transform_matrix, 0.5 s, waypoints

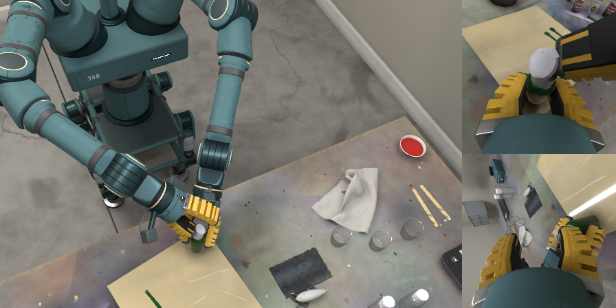R 805 -60 142, 54 59 -60, -25 -56 -79, 55. L 799 -65 46, 66 -51 -55, -61 -79 0, 31. Camera 1162 -246 1061, -45 29 -84, 45 89 8
right matrix: 0.800 -0.252 0.544 0.805 -0.579 -0.563 0.590 -0.060 0.157 -0.787 -0.596 0.142; gripper: 0.055
left matrix: 0.432 -0.612 0.663 0.799 -0.333 -0.791 -0.513 -0.065 0.838 0.001 -0.545 0.046; gripper: 0.031

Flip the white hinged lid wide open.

right matrix: 0.794 -0.248 0.555 0.811 -0.585 -0.559 0.588 -0.034 0.164 -0.791 -0.589 0.148; gripper: 0.054
left matrix: 0.431 -0.610 0.665 0.799 -0.329 -0.792 -0.514 -0.066 0.840 0.003 -0.542 0.045; gripper: 0.004
